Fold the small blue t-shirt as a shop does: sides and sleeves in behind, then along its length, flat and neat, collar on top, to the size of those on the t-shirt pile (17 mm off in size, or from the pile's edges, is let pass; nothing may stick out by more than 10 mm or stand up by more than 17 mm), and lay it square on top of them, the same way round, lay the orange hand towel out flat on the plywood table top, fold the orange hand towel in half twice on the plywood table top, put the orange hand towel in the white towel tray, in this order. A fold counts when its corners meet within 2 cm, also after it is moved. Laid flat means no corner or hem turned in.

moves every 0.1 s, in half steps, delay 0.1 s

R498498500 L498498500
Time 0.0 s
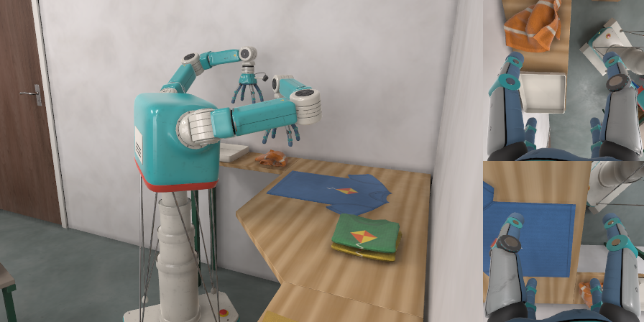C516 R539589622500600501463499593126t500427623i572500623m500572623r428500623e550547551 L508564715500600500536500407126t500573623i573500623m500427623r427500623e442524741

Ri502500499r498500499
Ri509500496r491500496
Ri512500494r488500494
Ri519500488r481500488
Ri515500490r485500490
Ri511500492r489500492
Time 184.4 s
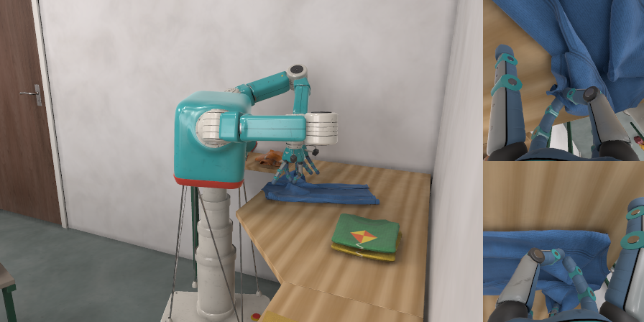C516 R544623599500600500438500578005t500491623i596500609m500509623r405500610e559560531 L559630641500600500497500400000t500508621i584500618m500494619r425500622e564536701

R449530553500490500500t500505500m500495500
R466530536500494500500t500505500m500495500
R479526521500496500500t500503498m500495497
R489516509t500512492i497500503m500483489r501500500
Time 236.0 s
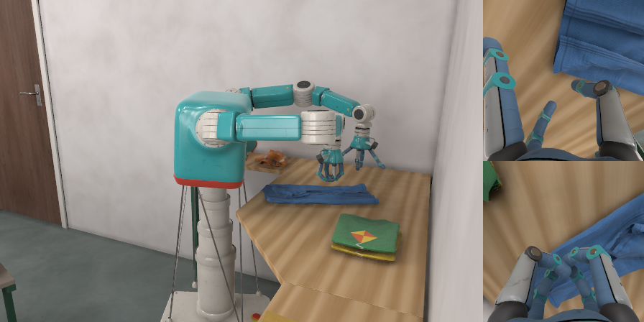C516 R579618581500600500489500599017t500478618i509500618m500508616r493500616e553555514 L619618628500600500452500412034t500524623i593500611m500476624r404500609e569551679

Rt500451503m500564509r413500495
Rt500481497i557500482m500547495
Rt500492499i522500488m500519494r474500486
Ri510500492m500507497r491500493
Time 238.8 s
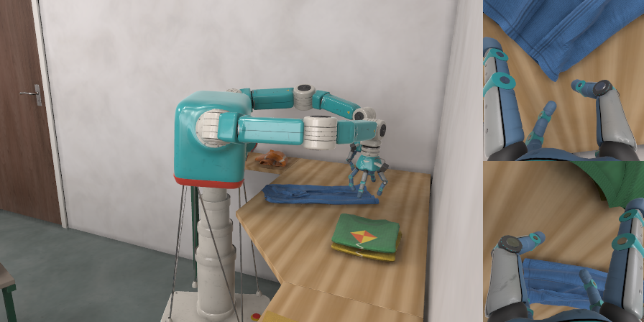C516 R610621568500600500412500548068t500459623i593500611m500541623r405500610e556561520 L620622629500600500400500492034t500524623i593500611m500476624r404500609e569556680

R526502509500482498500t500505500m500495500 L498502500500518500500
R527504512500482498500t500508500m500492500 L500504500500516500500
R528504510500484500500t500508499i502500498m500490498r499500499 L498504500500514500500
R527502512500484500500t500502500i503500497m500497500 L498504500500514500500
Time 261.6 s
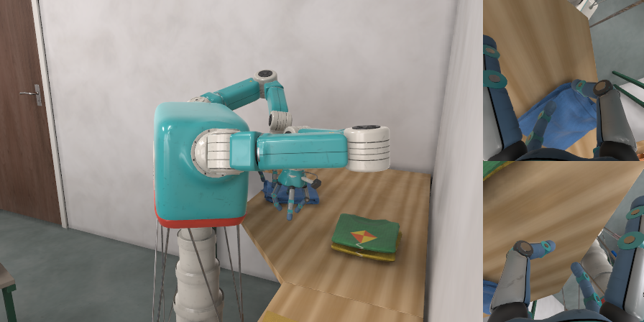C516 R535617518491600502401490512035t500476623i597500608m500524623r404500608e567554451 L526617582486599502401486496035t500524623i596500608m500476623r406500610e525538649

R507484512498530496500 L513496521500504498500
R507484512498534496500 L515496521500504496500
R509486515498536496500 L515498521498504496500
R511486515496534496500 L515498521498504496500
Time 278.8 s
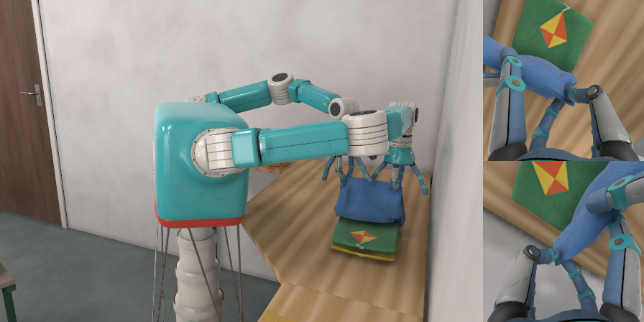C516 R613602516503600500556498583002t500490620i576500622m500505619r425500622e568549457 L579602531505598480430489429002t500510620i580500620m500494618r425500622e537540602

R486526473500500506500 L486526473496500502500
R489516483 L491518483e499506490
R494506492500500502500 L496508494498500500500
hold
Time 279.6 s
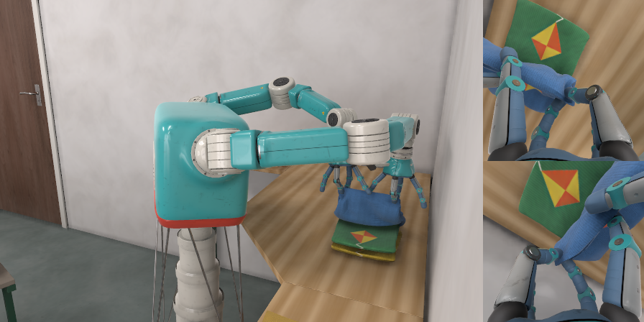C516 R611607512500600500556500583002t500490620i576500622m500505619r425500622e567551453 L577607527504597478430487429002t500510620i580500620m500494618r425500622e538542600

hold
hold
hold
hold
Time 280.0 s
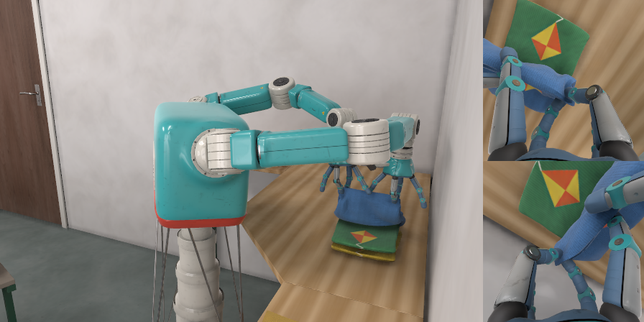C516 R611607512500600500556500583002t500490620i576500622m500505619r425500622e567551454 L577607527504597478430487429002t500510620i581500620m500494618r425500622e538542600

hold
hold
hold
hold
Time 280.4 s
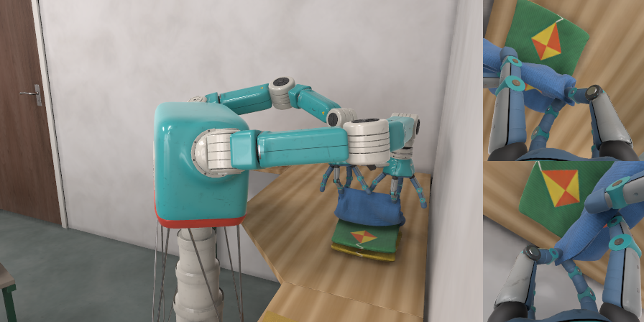C516 R611607512500600500556500583002t500490620i576500622m500505619r425500622e567551454 L577607527504597478430487429002t500510620i581500620m500494618r425500622e538542600

hold
hold
hold
hold
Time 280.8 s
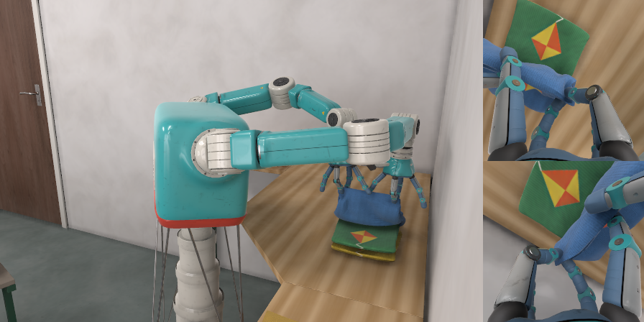C516 R611607512500600500556500583002t500490620i576500622m500505619r425500622e567551454 L577607527504597478430487429002t500510620i581500620m500494618r425500622e538542600

hold
hold
hold
hold
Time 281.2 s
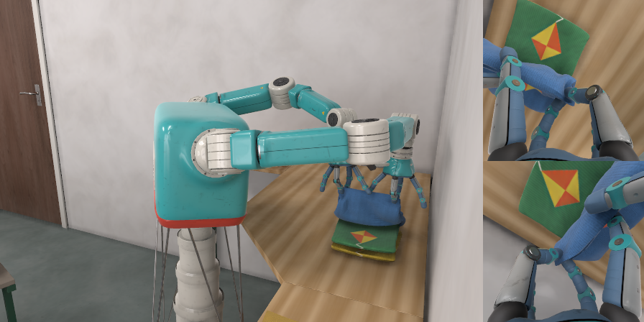C516 R611607512500600500556500583002t500490620i576500622m500505619r425500622e567551454 L577607527504597478430487429002t500510620i581500620m500494618r425500622e538542600

hold
hold
hold
hold
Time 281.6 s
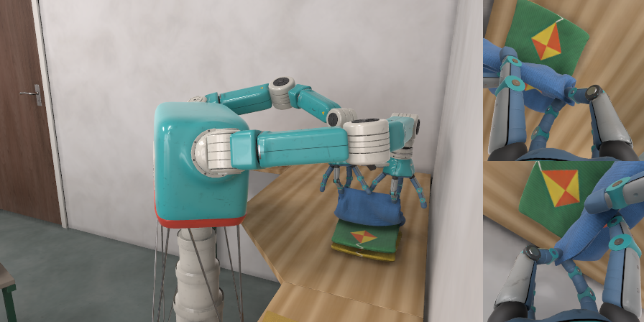C516 R611607512500600500556500583002t500490620i576500622m500505619r425500622e567551454 L577607527504597478430487429002t500510620i581500620m500494618r425500622e538542600

hold
hold
hold
hold
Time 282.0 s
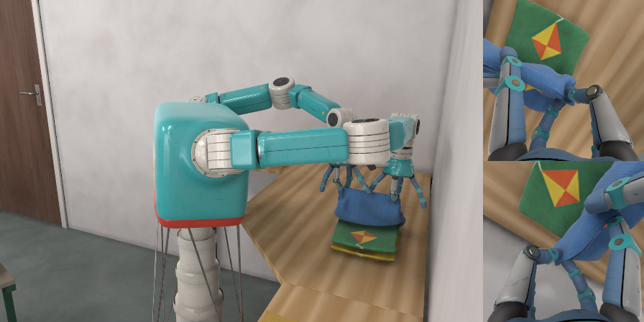C516 R611607512500600500556500583002t500490620i576500622m500505619r425500622e567551454 L577607527504597478430487429002t500510620i581500620m500494618r425500622e538542600

hold
hold
hold
hold
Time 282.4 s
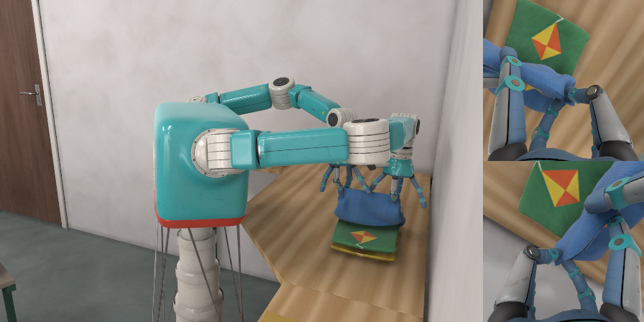C516 R611607512500600500556500583002t500490620i576500622m500505619r425500622e567551454 L577607527504597478430487429002t500510620i581500620m500494618r425500622e538542600

hold
hold
hold
hold
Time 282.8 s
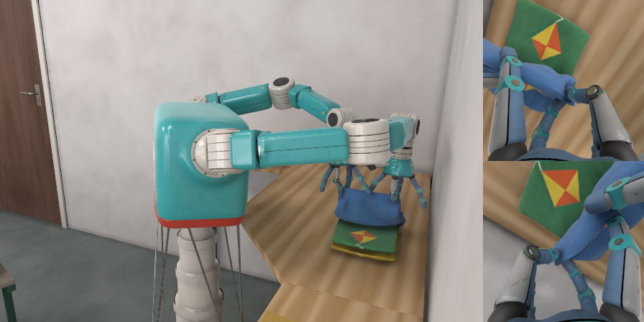C516 R611607512500600500556500583002t500490620i576500622m500505619r425500622e567551454 L577607527504597478430487429002t500510620i581500620m500494618r425500622e538542600

hold
hold
hold
hold
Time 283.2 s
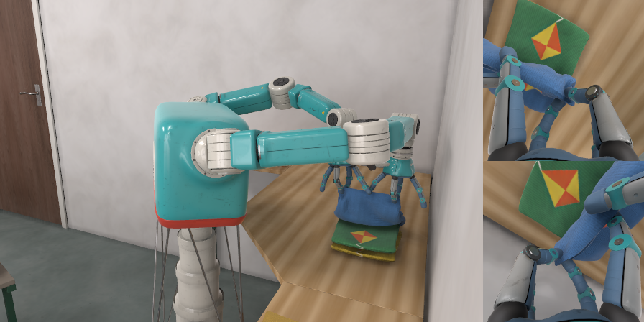C516 R611607512500600500556500583002t500490620i576500622m500505619r425500622e567551454 L577607527504597478430487429002t500510620i581500620m500494618r425500622e538542600

hold
hold
hold
hold
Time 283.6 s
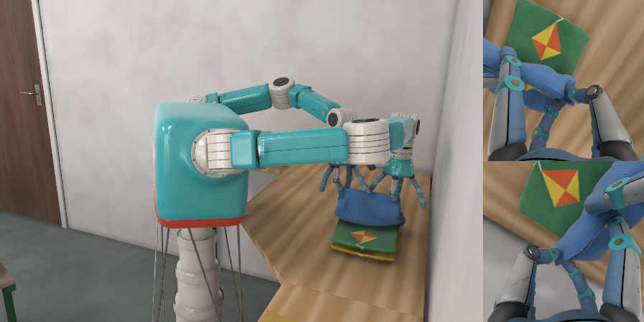C516 R611607512500600500556500583002t500490620i576500622m500505619r425500622e567551454 L577607527504597478430487429002t500510620i581500620m500494618r425500622e538542600

hold
hold
hold
R498498502 L498496502 B500500499
R500498504 L498498504 B500500497
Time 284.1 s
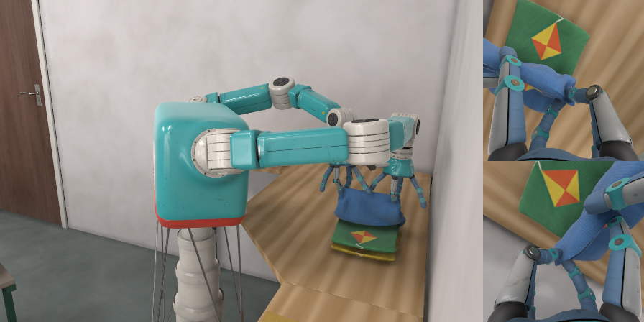C516 R611607512500600500556500583002t500490620i576500622m500505619r425500622e567551454 L577607527504597478430487429002t500510620i581500620m500494618r425500622e538542600

R500496506500498500500 L500498504500498500500 B500500494
R500496506 L500498504 B500500489
R500496506 L498496506 B500500486
R499496510500498500500 L498496508500498500500 B500499484
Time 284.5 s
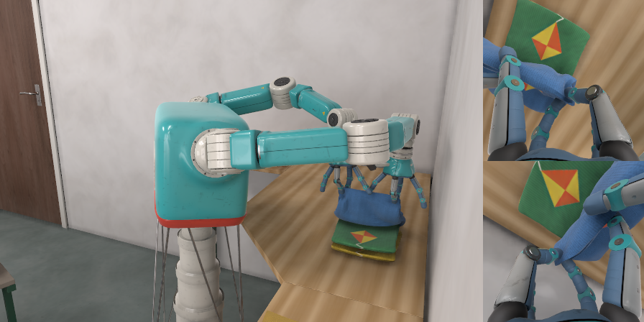C516 R611607511500600500556500583002t500490620i576500622m500505619r425500622e567551453 L577607526504597478430487430002t500510620i581500620m500494618r425500622e538542600

R501496520500494500500e505492522 L499498514500496500500 B500499482
R505498526500494498500e507496526 L501498518500494500500 B500498481
R506496528500494498500 L501496522500492500500 B500497480
R504498530500492500500 L501496524500492500500 B500496478
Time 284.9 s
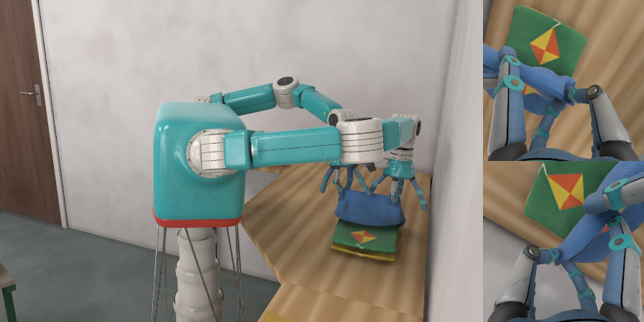C516 R610607508500600500558500581002t500490620i576500622m500505619r425500622e562551453 L577607524503597477428487431002t500510621i582500620m500494618r425500622e542540599

R506498534500492500500 L503498526500492500500 B500495477
R508496537500492500500 L502498528500492500500 B500494478
R508496539500492500500 L502498530500492500500 B500493478
R508496541500492498500 L502496528500492500500 B500492478
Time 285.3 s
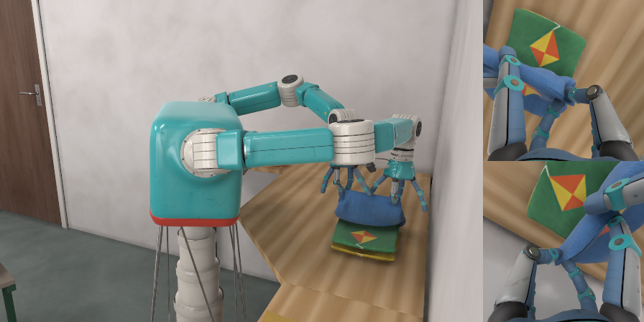C516 R610607507500600500559500581002t500490620i576500622m500505619r425500622e559552455 L577607523503597477428486432002t500510621i582500620m500494618r425500622e546539600

R508496541500490498500 L502496528500490500500 B499491479
R508496541500490500500 L502496530500490500500 B498490481
R506496540500492500500 L500496530500492500500 B498489481
R506496534500494500500 L501498526502494500500 B498488481
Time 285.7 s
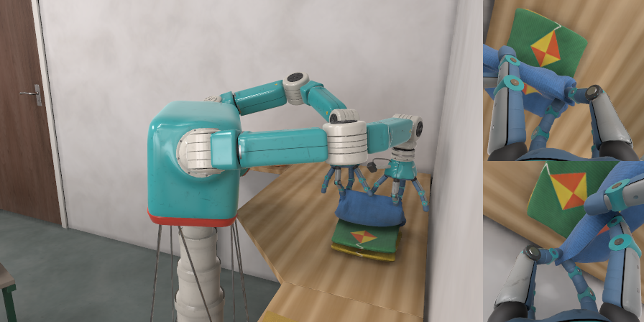C516 R610607508500600500559500581002t500490620i576500622m500505619r425500622e556553460 L577607523503597477428486432002t500510621i582500619m500494618r425500622e552537602

R506498528500492500500 L503498522502492500500 B498487484
R504498528500492500500 L503496522500492500500 B497486486
R503496526500494498500 L501496520500494500500 B497486489
R503496524500496498500 L499498518500496500500 B497485490
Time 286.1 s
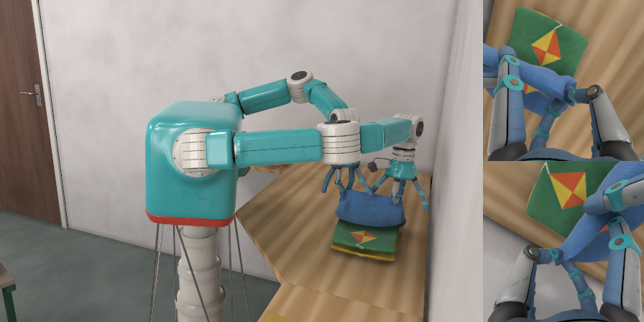C516 R611607508500600500558500582002t500490620i576500622m500505619r425500622e554553463 L578607524503598478429487431002t500510621i582500619m500494618r425500622e554536603

R503496516500496500500 L499498510500496500500 B497485493
R501496514500496500500 L499498510500496500500
R499496512 L497496510
R501498510500498500500 L500496508500498498500
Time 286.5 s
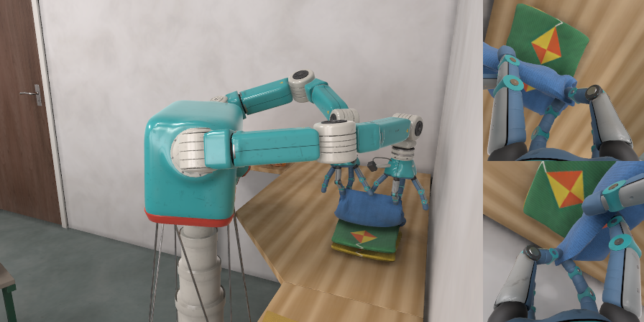C516 R611607509500600500557500582002t500490620i576500622m500505619r425500622e553554465 L578607525503598478429487431002t500510621i582500619m500494618r425500622e555536604

R502498508 L500498506
R500496506500498500500 L500498504500498500500
hold
hold
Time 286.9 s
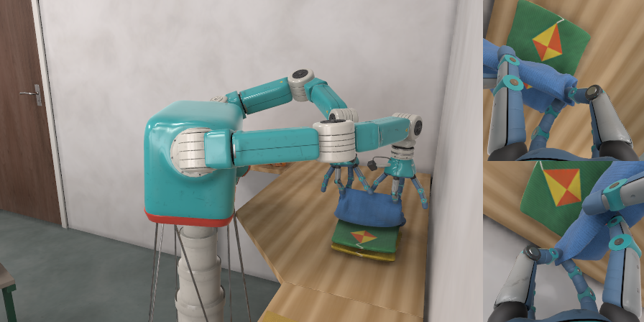C516 R611607511500600500556500583002t500490620i576500622m500505619r425500622e553554468 L578607526504598478430487430002t500510621i582500619m500494618r425500622e555535605

hold
B500500500
hold
R500500498 L498500498
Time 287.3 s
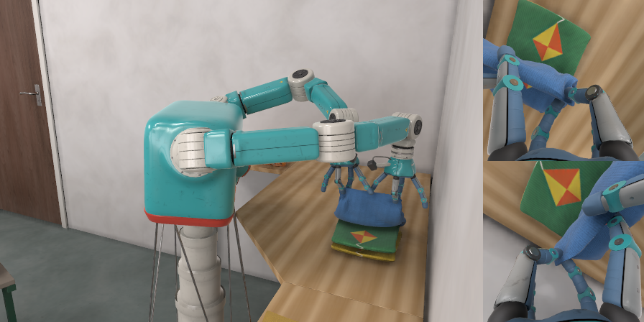C516 R612607511500600500556500583002t500490620i576500622m500505619r425500622e554554468 L578607526504598478430487430002t500510621i583500619m500494618r425500622e556535605

R492506492498500502500 L492506492502500502500
R489514483496500504500 L489514483504500506500
R489526475494500504500 L491526475505500510500
R490530471492500504500 L490530471507502510500
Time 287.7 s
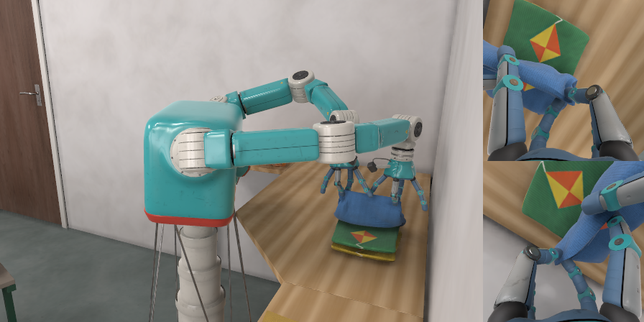C516 R611610509498600498556503583002t500490620i576500622m500505618r425500622e553556466 L577610524501598480431486429002t500510621i583500619m500495618r425500622e556539600

R486530471492500506500 L486530469508502508500
R486530473494500506500 L486530471506500506500
R486530473496498504500 L487530473506500504500
R487528473496500502500 L487528473508500504500
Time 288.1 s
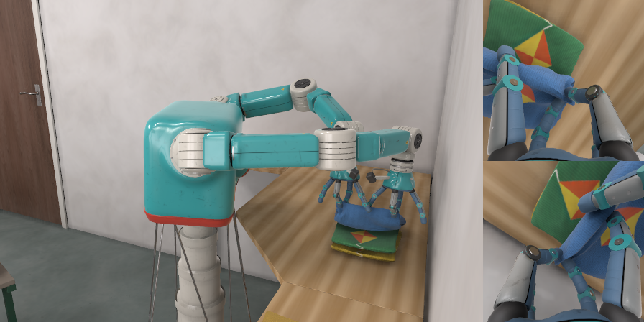C516 R608617503495600493556509583002t500490620i576500622m500505618r425500622e553559462 L574617518494599485431485429002t500510621i583500619m500495618r425500622e556545591

R485526475496500502500 L486526473508500502500
R487524477 L487524475506500502500
R491518483 L491518481
R493510490 L493510488502500500500
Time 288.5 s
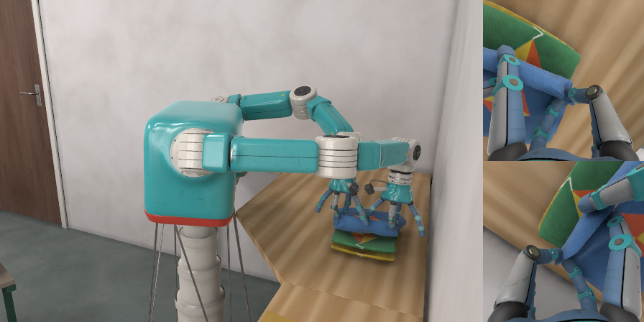C516 R606623498494599491555511582002t500490620i576500622m500505618r425500622e552561458 L572623513492599490431487429002t500510621i583500619m500495618r425500622e554549584

hold
hold
hold
hold
